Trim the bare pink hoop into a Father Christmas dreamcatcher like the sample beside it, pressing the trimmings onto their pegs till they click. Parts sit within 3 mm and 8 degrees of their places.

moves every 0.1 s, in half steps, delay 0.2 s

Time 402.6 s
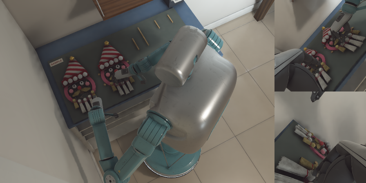C567 R460878427465594496407465489000t521544580i518546624m506543574e560826469 L442848373500600500529500404096t515512623i521394624m504394625e468821284

Ri500502501
R503530503i500502501
R499514502
R497496501i499500500
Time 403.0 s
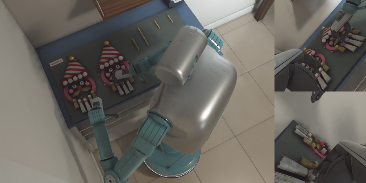C567 R460878427465594495407465489000t521544580i517548625m506543574e560826469 L442848373500600500529500404096t515512623i521394624m504394625e468821284

R500486500i500499500
R508480501
R524482506
R535488511e528484521
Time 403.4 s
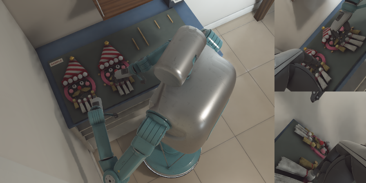C567 R460877427467594496406467489000t521544580i517549625m506543574e559825470 L442849373500600500529500404096t515512623i521394624m504394625e468821284

R530500511e526490516
R519510506i500499500
R512524503
R505532502
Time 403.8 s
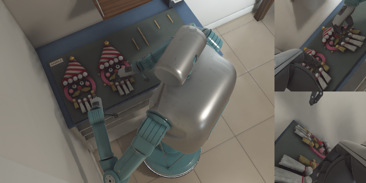C567 R466875429467594496406467489000t521544580i517548625m506543574e564823473 L442848373500600500529500404096t515512623i521394624m504394625e468821284

R505534502
R510534502
R510534502i500501500
Ri500501500
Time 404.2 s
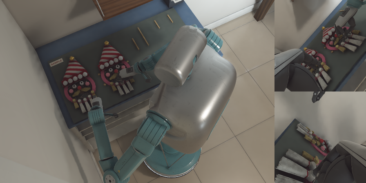C567 R467878429466594496407466489000t521544580i517547624m506543574e566825472 L442848373500600500529500404096t515512623i521394624m504394625e468821284

hold
hold
Ri500501500
R505522502
R500504500
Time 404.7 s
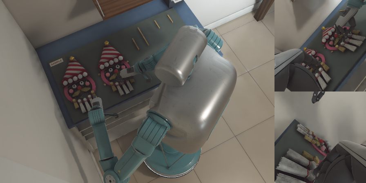C567 R467878429465594496407465489000t521544580i517548624m506543574e567825471 L442848373500600500529500404096t515512623i521394624m504394625e468821284

R500492500
R503482503
R513480510
R528482521i500501500
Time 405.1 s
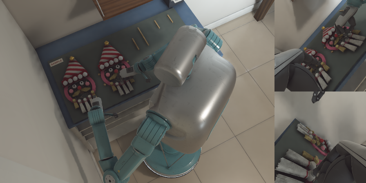C567 R467878429467594496406467489000t521544580i517547624m506543574e566824472 L442849373500600500529500404096t515512623i521394624m504394625e468821284

R531492525
R522504519i500501500
R513518510i500501500
R507530505
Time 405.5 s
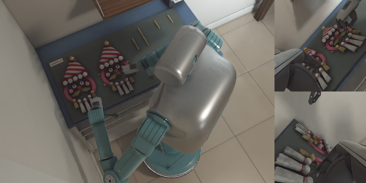C567 R472874433468595496406467489000t521544580i518546624m506543574e571821476 L442848373500600500529500404096t515512623i521394624m504394625e468821284

R505534502i500501500
R506532501
R510536502e503506493
R510536502
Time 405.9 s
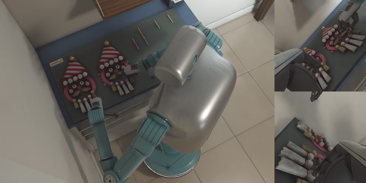C567 R473878434466594496407466488000t521544580i518545624m506543574e573822475 L442848373500600500529500404096t515512623i521394624m504394625e468821284

hold
R508536501i499501500
hold
R508532501
R504516502
R500496500i499501500
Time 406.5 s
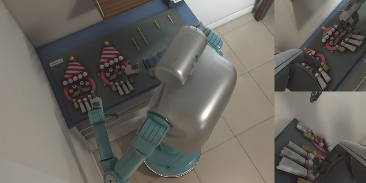C567 R474878434465594496407465488000t521544580i517546624m506543574e573822475 L442848373500600500529500404096t515512623i521394624m504394625e468821284

R499486502i499501500
R503480508
R514482524i500501500
R521488538
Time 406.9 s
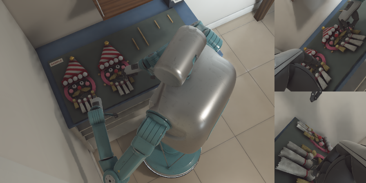C567 R474877434467594496406467489000t521544580i518546624m506543574e573821476 L442849373500600500529500404096t515512623i521394624m504394625e468821284

R517498531
R512510518i500501500
R508524508
R505532504
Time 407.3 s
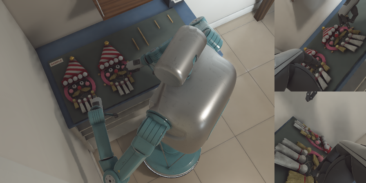C567 R477875440467594496406467489000t521544580i518545624m506543574e576817480 L442848373500600500529500404096t515512623i521394624m504394625e468821284

R505534502i500501500
R509536504i500501500
R508536501
R508536501
